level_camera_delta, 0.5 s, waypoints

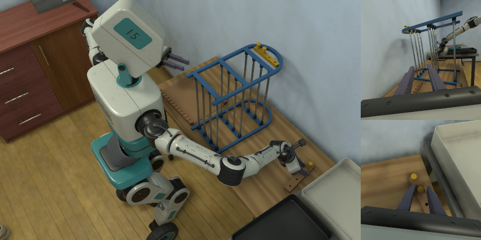R 446 1420 828, 57 82 8, 14 0 -99, 36. L -75 1266 1384, 85 0 -53, -53 0 -85, 40. Base. Camera 2189, -6 78 63, 100 8 0

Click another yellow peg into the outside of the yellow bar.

R500497500500500500464 L500500500 B500500500
